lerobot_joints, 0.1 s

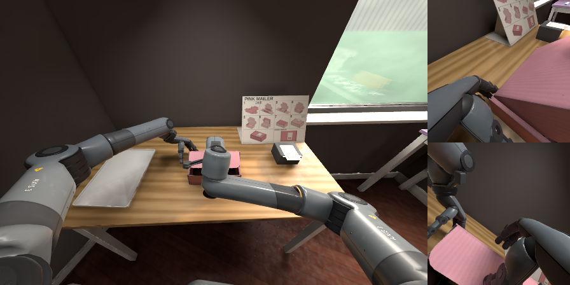R joints 51 29 -68 114 0 -87 81, 557 62 995, 38 3 -93, 92 8 38, 60, tips 17 8 124, 27 85 125, 6 85 124, -16 85 121. L joints 62 54 -69 69 112 -55 2, 643 197 870, -43 -35 -83, -86 43 27, 96, tips 17 13 122, 29 -107 123, 6 -107 125, -18 -107 121. Torso joints 665. Base. Head 6 41. Camera 134 9 1428, 75 8 -66, 11 -99 0
{"right_j1.pos": 51.3, "right_j2.pos": 29.0, "right_j3.pos": -68.3, "right_j4.pos": 113.6, "right_j5.pos": -0.3, "right_j6.pos": -87.0, "right_j7.pos": 80.6, "right_grip.pos": 62, "right_thumb_x.pos": 17.0, "right_thumb_y.pos": 8.2, "right_thumb_z.pos": 123.6, "right_index_x.pos": 27.0, "right_index_y.pos": 84.7, "right_index_z.pos": 124.7, "right_middle_x.pos": 5.6, "right_middle_y.pos": 84.7, "right_middle_z.pos": 124.3, "right_ring_x.pos": -16.0, "right_ring_y.pos": 85.3, "right_ring_z.pos": 120.9, "left_j1.pos": 61.8, "left_j2.pos": 53.8, "left_j3.pos": -68.6, "left_j4.pos": 69.2, "left_j5.pos": 112.3, "left_j6.pos": -55.2, "left_j7.pos": 2.0, "left_grip.pos": 100, "left_thumb_x.pos": 17.2, "left_thumb_y.pos": 12.8, "left_thumb_z.pos": 121.9, "left_index_x.pos": 29.1, "left_index_y.pos": -106.7, "left_index_z.pos": 123.2, "left_middle_x.pos": 5.6, "left_middle_y.pos": -107.3, "left_middle_z.pos": 125.0, "left_ring_x.pos": -18.0, "left_ring_y.pos": -107.1, "left_ring_z.pos": 121.3, "t1.pos": 664.6, "forward.pos": 0.0, "left.pos": 0.0, "turn_left.pos": 0.0, "pan.pos": 6.2, "tilt.pos": 41.0}

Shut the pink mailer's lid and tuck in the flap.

{"right_j1.pos": 50.2, "right_j2.pos": 28.8, "right_j3.pos": -69.5, "right_j4.pos": 111.1, "right_j5.pos": -1.8, "right_j6.pos": -83.9, "right_j7.pos": 81.4, "right_grip.pos": 63, "right_thumb_x.pos": 17.2, "right_thumb_y.pos": 8.6, "right_thumb_z.pos": 123.6, "right_index_x.pos": 26.7, "right_index_y.pos": 84.8, "right_index_z.pos": 124.7, "right_middle_x.pos": 5.6, "right_middle_y.pos": 84.8, "right_middle_z.pos": 124.3, "right_ring_x.pos": -15.9, "right_ring_y.pos": 84.8, "right_ring_z.pos": 120.9, "left_j1.pos": 61.8, "left_j2.pos": 53.7, "left_j3.pos": -68.6, "left_j4.pos": 68.9, "left_j5.pos": 112.3, "left_j6.pos": -55.2, "left_j7.pos": 1.9, "left_grip.pos": 99, "left_thumb_x.pos": 17.3, "left_thumb_y.pos": 12.9, "left_thumb_z.pos": 122.3, "left_index_x.pos": 28.8, "left_index_y.pos": -107.1, "left_index_z.pos": 123.4, "left_middle_x.pos": 5.6, "left_middle_y.pos": -107.4, "left_middle_z.pos": 124.9, "left_ring_x.pos": -17.6, "left_ring_y.pos": -107.1, "left_ring_z.pos": 121.3, "t1.pos": 664.6, "forward.pos": 0.0, "left.pos": 0.0, "turn_left.pos": 0.0, "pan.pos": 6.2, "tilt.pos": 41.1}
